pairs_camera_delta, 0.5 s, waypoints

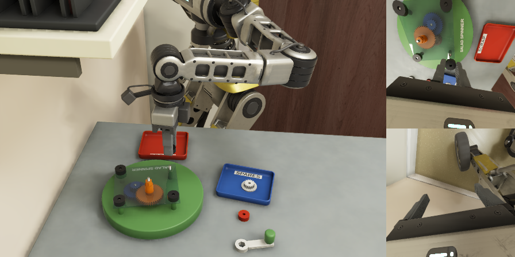R -93 -11 1873, 0 82 58, 45 51 -73, 110. L -53 40 924, 0 82 57, 18 -57 81, 24. Base. Camera 1532, 0 -82 -58

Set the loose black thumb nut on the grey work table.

R: position x=+0 y=+0 z=+0 | L: position x=+42 y=-16 z=+23 rotation rx=+0.2 ry=+34.7 rz=+24.7 grip=-24
